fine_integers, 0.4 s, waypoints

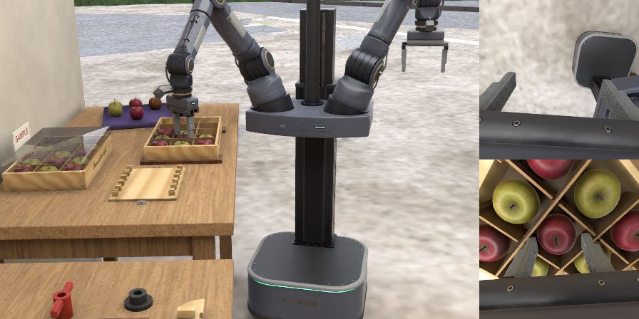R 497 -342 65, 0 0 -100, -50 -86 1, 57. L 253 400 251, 0 0 -100, 0 -100 0, 110. Base. Camera 2260 337 578, -92 -26 -31, -26 96 -3
49710,-34243,6530,30285,-8167,-46,5658,25255,40039,25098,-31407,1,31,11000,0,0,0

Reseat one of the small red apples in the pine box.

49775,-34228,3784,30282,-8197,-6,5658,25284,40035,25093,-31404,1,31,11000,-22,-12,-6
